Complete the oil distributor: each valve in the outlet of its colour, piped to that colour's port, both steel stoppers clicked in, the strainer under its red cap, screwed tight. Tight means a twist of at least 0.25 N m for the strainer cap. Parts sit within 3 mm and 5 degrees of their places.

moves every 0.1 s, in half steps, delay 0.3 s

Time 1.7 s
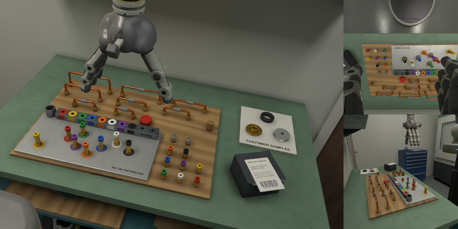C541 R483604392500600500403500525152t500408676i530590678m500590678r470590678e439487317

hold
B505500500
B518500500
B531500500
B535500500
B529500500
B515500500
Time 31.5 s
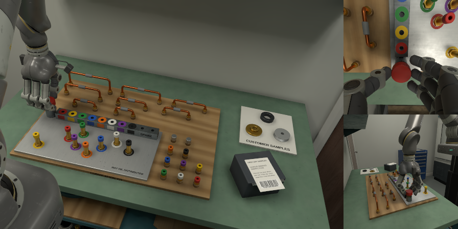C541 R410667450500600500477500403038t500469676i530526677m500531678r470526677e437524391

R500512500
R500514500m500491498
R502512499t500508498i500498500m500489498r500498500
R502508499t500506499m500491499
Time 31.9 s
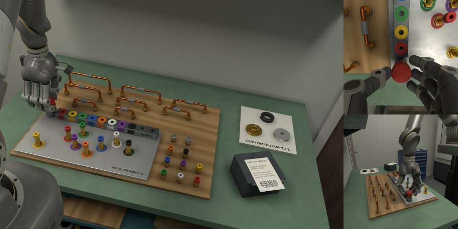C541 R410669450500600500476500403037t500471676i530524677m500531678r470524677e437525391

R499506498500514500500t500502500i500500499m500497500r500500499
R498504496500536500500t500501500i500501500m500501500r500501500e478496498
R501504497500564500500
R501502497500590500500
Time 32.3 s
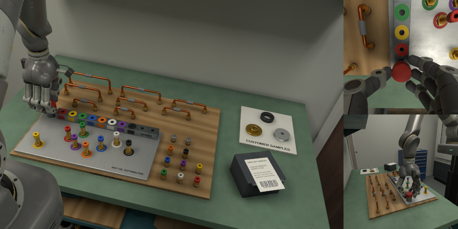C541 R410671450500600500472500404037t500470676i530522677m500531678r470522677e436526392

R501500497500600500500
R500500496500602500500t500502499m500499500
R498500496500602500500
R499500498500602500500t500503499
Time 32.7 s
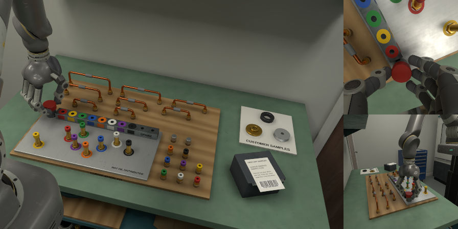C541 R410671450500600500422500438039t500470676i530523677m500532678r470523677e429525391

R499500498499602498500t500504499e451498493
R499498498499602498500
R497498499500602500500t500504499
R497500499500602500500t500505499
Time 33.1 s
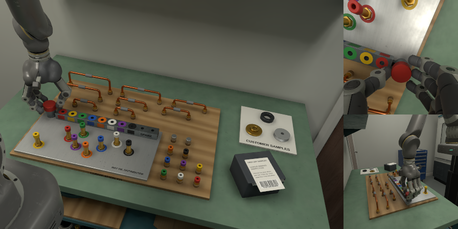C541 R411671450500600500401500511039t500469676i530523677m500532678r470523677e420524390

R497500499500600500500
R496500500502600499500e450506488
R496500500502602499500t500505498m500499499
R496498502500602500500
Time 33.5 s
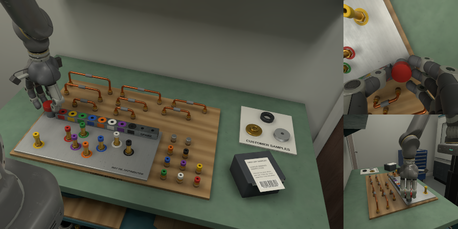C541 R411671450500600499437501578039t500470676i530523677m500532678r470523677e412525389

R496498502500600500500m500498499
R497498504502600499500t500505498e450514488
R499498503502602499500t500506499
R499498503502602499500
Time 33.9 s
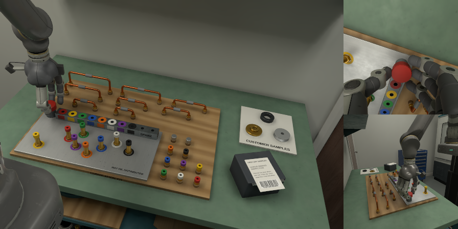C541 R411671450500600499501501600039t500470676i530523677m500532678r470523677e404526387

R500498504500600500500t500504499i500501501r500501501
R500498504501600502500t500505498i500499500m500497499r500499500
R502498504502602499500t500507498i500498500m500496500r500498500e449526487
R502498504502602499500t500506498
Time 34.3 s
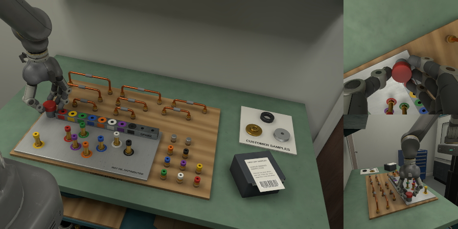C541 R410671449500600499571500570038t500471676i530523677m500532678r470523677e394529385

R502498504502602499500
R504498503500602500500t500505499m500497499
R504498503500600500500t500503499i500501500m500498499r500501500
R504498500502600499500t500502499
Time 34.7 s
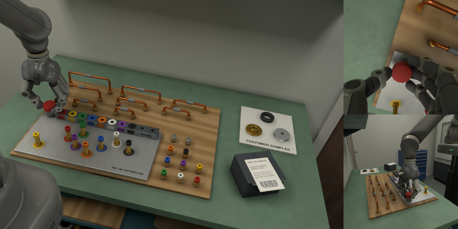C541 R410671450500600500599500490038t500471676i530522677m500532678r470522677e381537382

R504498500502602499500i500502501r500502501e456542485
R504498500500602500500t500502500m500499500
R503500501500600500500t500505499m500499500
R502500499500602500500t500506499i500499500m500498500r500499500
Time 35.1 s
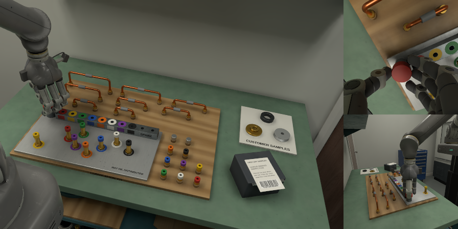C541 R410671450500600500564500423039t500469676i530523677m500532678r470523677e372544379

R504500498500602500500
R504500498500596500500t500504499
R503500496500574500500m500499500
R503500496500548500500t500503499i500501500r500501500e485528494
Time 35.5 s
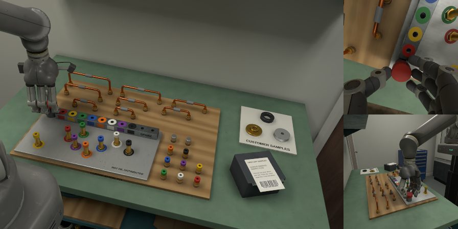C541 R410671450500600500491500400039t500470676i530523678m500532678r470523678e365553376

R503502496498522501500
Rt500502500
R503500496499500498500
hold
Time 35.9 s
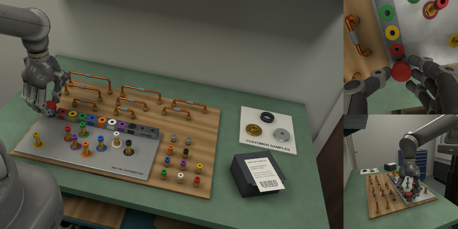C541 R410671450500600500453500412039t500470676i530524678m500532678r470523678e362559375

R501500497500500500500
hold
Rt500500499i500503500m500501500r500503500
Rt500496499i500509500m500503500r500509500
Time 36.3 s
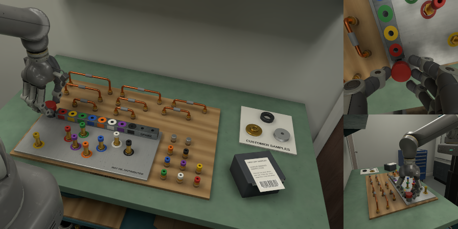C541 R410671450500600500452500412040t500469677i530524678m500532678r470524678e362559375

Rt500493499i500512500m500505500r500512500
Rt500493500
hold
hold
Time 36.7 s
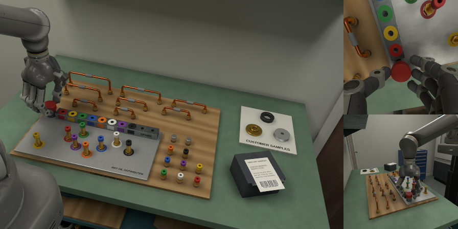C541 R410671450500600500452500412045t500466676i530531678m500534678r470531678e362559375

Rt500499500
R500500500500498500500
R500500500500484500500
R500500500500464500500
R499500498500436500500
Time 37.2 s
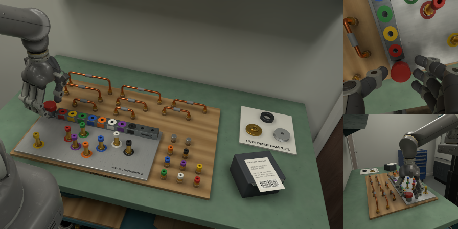C541 R410671450500600500452500412052t500461676i530536678m500537678r470536678e362559375

R502498499500412500500
R502498499500402500500
R500500500500400500500
R500500500500400500500
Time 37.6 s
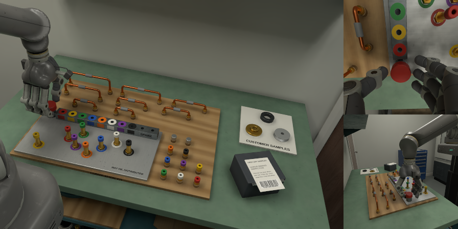C541 R410671450500600500488500401052t500461676i530536678m500537678r470536678e366553377

R500498500500400500500e531464511
R500498500500398500500
R500500500500398500500
R500500500500400500500
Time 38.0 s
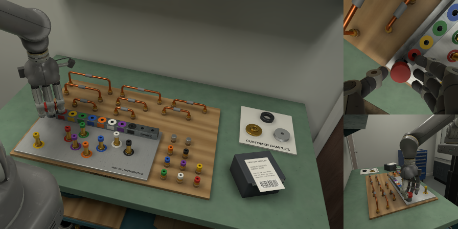C541 R410671450500600500561500421052t500461676i530536678m500537678r470536678e373544379

R500498500500402500500
R500498500500400500500
R502500499498400501500
R502500499498400501500e540478510
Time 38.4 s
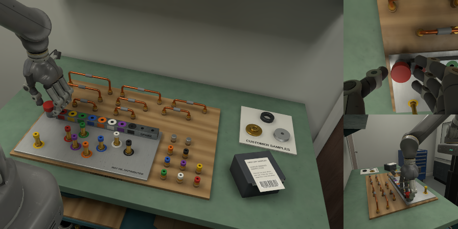C541 R410671450500600500599500488052t500461676i530536678m500537678r470536678e382536382

R500498500500400500500
R499498498500400500500
R500498500500400500500
R503500501500400500500
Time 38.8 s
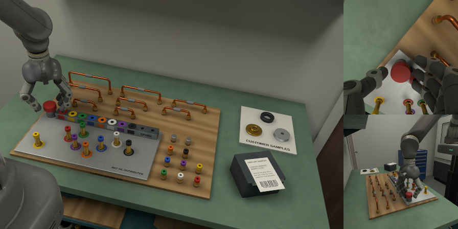C541 R410671450500600500579500561052t500461676i530536678m500537678r470536678e391530384

R502500499500402500500
R499500498498402501500
R500500500498400501500
R501500502500400500500e539492508
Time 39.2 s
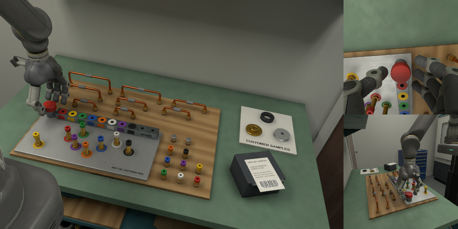C541 R410671450500600500513500599052t500461676i530536678m500537678r470536678e402526386

R500500500500400500500
R499498498500400500500
R502498499500400500500
R503500501500402500500
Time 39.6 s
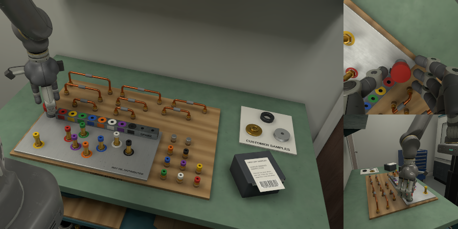C541 R410671450500600500447500585052t500461676i530536678m500537678r470536678e409525388

R500502500500402500500e536502508
R500500500498400501500
R500500500498400501500
R500500500500400500500
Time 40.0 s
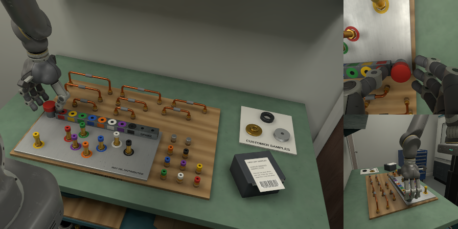C541 R410671450500600500401500514052t500461676i530536678m500537678r470536678e421524390

R500500500500400500500
R500500500500400500500e534504504
R502500499500406500500
R502500499500428500500
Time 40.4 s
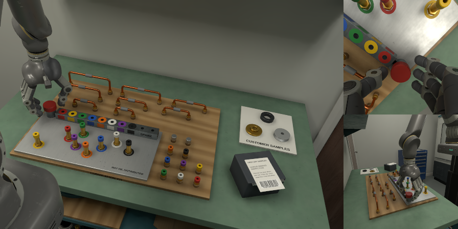C541 R410671450500600500420500439052t500461676i530536678m500537678r470536678e430525392

R500498500500454500500
R500498500500478500500
hold
hold
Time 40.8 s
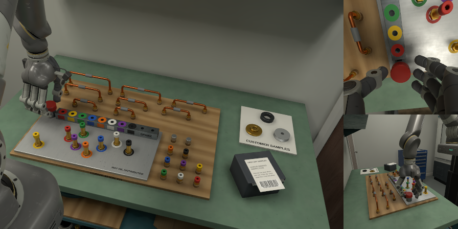C541 R410671450500600500468500405052t500461676i530536678m500537678r470536678e435525392

Rt500505500i500496500m500495500r500496500
Ri500495500r500495500
Rt500505500i500495500m500495500r500495500
Rt500505500i500495500m500495500r500495500
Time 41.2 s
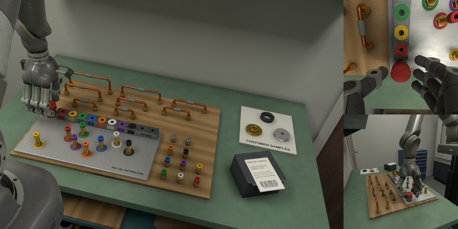C541 R410671450501600500477500403052t500461676i530536678m500537678r470536678e436525392

Rt500505500i500495500m500495500r500495500
Rt500504499i500498499m500498499r500498499
Rt500507498i500497499m500496499r500497499
Rt500511496i500496498m500494498r500496498
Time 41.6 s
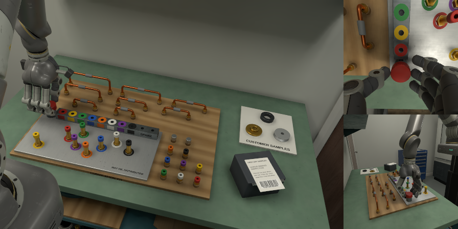C541 R410671450500600500477500403040t500467676i530530678m500531678r470530678e436525392

R499500498500502500500i500496499r500496499
R499500498500516500500t500511497i500496499m500492498r500496499
R499502498500536500500
R499500498500564500500
R499500498500590500500i500499500m500491498r500499500
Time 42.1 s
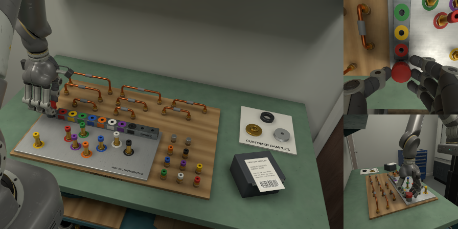C541 R410671450501600500475500403037t500470675i530525676m500530678r470525676e435526392

R498500496500600500500e458492493
R498500496500602500500
R497500499500602500500
R497500499500602500500
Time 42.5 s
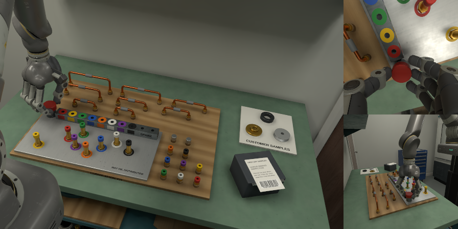C541 R411671450500600500428500430036t500471675i530523676m500530678r470523676e429524392

R497500499502602499500i500499500r500499500
R497500499502602499500e451500490
R497500499500600500500m500490498
R498500501500602500500
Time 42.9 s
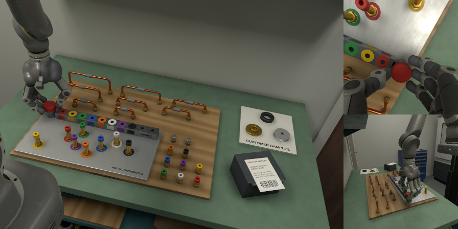C541 R411671450500600500400500502036t500471675i530523676m500530678r470523676e420524390

R498500501500602500500
R498500501500600500500
R499500503500602500500
R499500503500602500500e447512490
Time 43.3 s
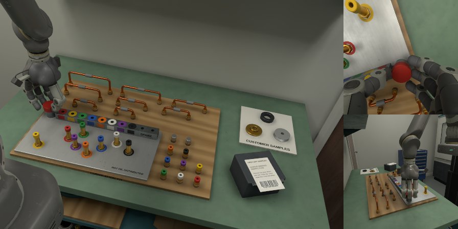C541 R411671450500600500424500564036t500471675i530522676m500530678r470522676e413524389

R499500503500600500500
R501500502501600497500t500509498m500491498
R501498502499600498500r500501500
R501500502500600500500t500508498i500501501
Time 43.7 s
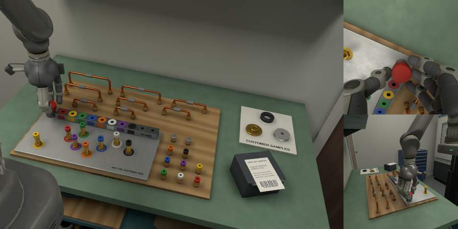C541 R410671450499600500492500600036t500471675i530522676m500530678r470522676e404526387

R501500502500600500500r500501501
R503498501500600500500
R503500501502600499500t500507498
R503500501501600497500i500501500m500492498r500501500e449530487
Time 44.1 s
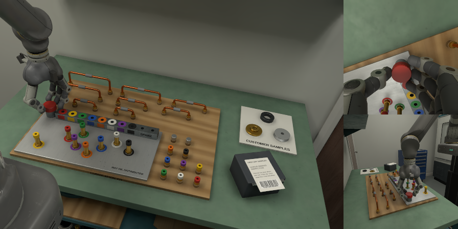C541 R410671450500600500564500577036t500471675i530522676m500530678r470523676e393530385

R502500499500600500500t500506499
R502500499500600500500m500493499
R504500498500600500500t500505499i500501500e457538487
R502500499500602500500t500506498
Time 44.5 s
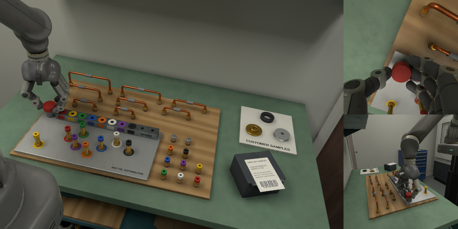C541 R410671450500600500600500500037t500470676i530524677m500530678r470524677e381537382

R502500499500602500500
R501500497500600500500t500506498m500494498r500501500
R501500497500600500500t500505499
R501500497500600500500t500506498
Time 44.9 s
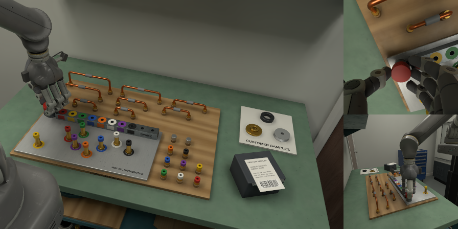C541 R410671450500600500570500429037t500470676i530525677m500530679r470524677e372545379

R501500497500600500500t500507498m500493498r500499500e468544488
R502500499500596500500t500508498i500499500
R500500500500572500500t500509498
R499500498500546500500m500492498r500499500
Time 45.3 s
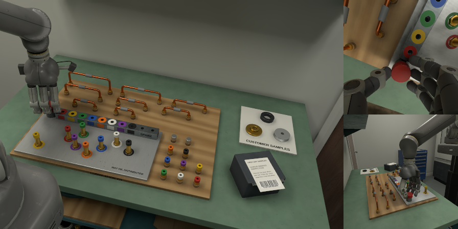C541 R410671450500600500510500400037t500469676i530525677m500530678r470525677e367551377

R499500498500522500500i500499500
Rt500507498
Rt500506498m500493498
Ri500501500r500501500
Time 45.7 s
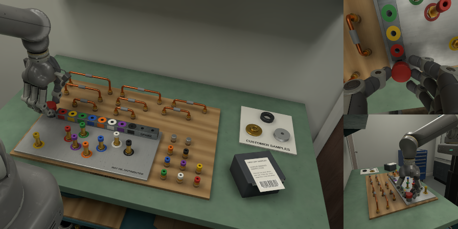C541 R410671450500600500453500412037t500470676i530524677m500530678r470524677e362559375

Rt500504499m500496499
Rt500502500i500501500m500499500
Rt500499500m500501500
Rt500498500i500502500m500502500r500502500
Rt500497500i500503500m500504500r500503500
Rt500496500i500505500m500505500r500505500
Rt500493500i500510501m500506500r500509501
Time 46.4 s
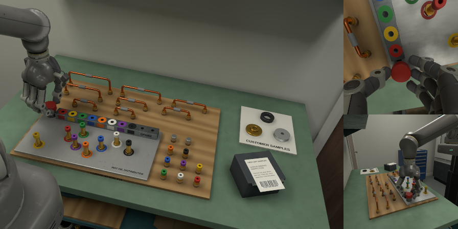C541 R410671450500600500453500412039t500468676i530524677m500531678r470524677e362559375

Rm500503500r500509501
Rt500496500i500507501
hold
R503500501500498500500i500502500r500502500
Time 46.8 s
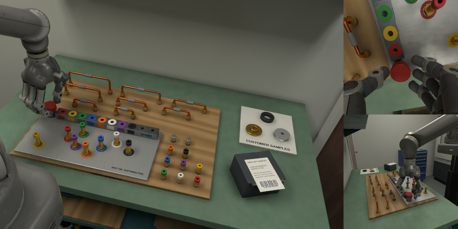C541 R410671450500600500453500412050t500463676i530531678m500536678r470531677e362559375

R502498499500486500500
R500498500500466500500
R500498500500436500500
R500500500500410500500e521468509
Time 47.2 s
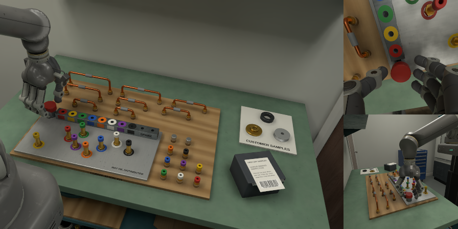C541 R410671450500600500457500410052t500461676i530536678m500537678r470536678e362558375

R500500500500400500500
R500500500500400500500
R502498499500400500500
R502498499500400500500
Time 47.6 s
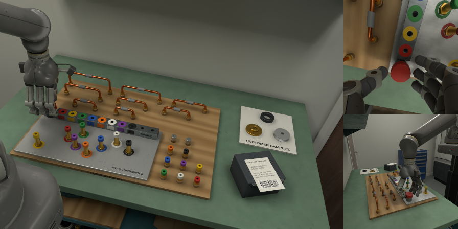C541 R410671450500600500508500400053t500461676i530537678m500537678r470536678e365553377

R500498500500400500500
R500500500500400500500
R500500500500400500500e534472511
R500498500500400500500
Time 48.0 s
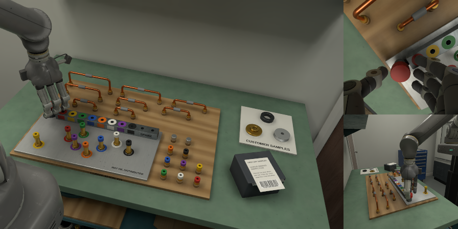C541 R410671450500600500582500443053t500461676i530537678m500537678r470536678e375542380

R500498500500400500500
R502500499500400500500
R502500499500400500500
R500500500500400500500
